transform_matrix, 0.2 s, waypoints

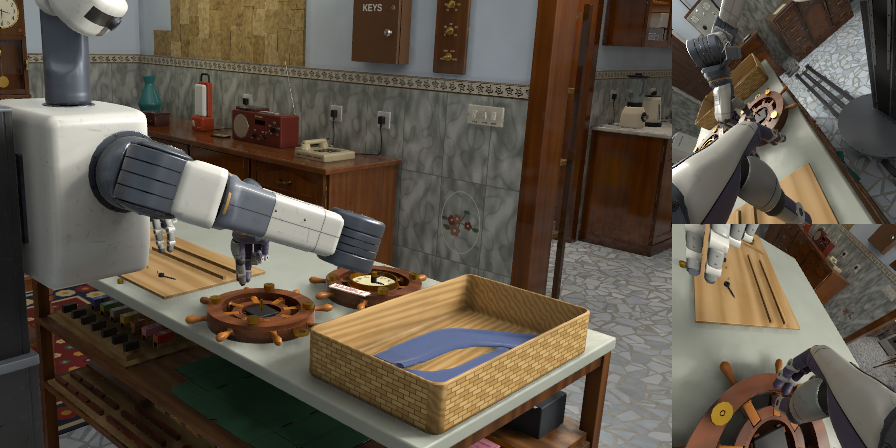R 454 66 80, 0 -1 -100, 69 72 0, 7, tips 15 36 125, 24 58 125, 6 58 126, -10 41 66, -21 39 60. L 359 281 131, 0 0 -100, 0 100 0, 96, tips 15 12 123, 24 -101 126, 6 -106 126, -10 -40 66, -22 -39 60. Base. Camera -483 -1149 599, 69 68 -25, 71 -70 3
right matrix: -0.722 0.692 0.003 0.454 0.692 0.722 -0.007 0.066 -0.007 -0.003 -1.000 0.080; gripper: 0.007; thumb: 0.015 0.036 0.125; index: 0.024 0.058 0.125; middle: 0.006 0.058 0.126; ring: -0.010 0.041 0.066; little: -0.021 0.039 0.060
left matrix: -1.000 0.004 -0.002 0.359 0.004 1.000 0.000 0.281 0.002 0.000 -1.000 0.131; gripper: 0.096; thumb: 0.015 0.012 0.123; index: 0.024 -0.101 0.126; middle: 0.006 -0.106 0.126; ring: -0.010 -0.040 0.066; little: -0.022 -0.039 0.060
base: 0.000 0.000 0.000

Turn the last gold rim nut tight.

right matrix: -0.792 0.611 0.004 0.471 0.611 0.792 0.001 0.062 -0.003 0.004 -1.000 0.080; index: 0.023 0.057 0.125
left matrix: -1.000 0.004 -0.002 0.360 0.004 1.000 0.000 0.280 0.002 0.000 -1.000 0.131; index: 0.024 -0.105 0.124; little: -0.021 -0.039 0.060
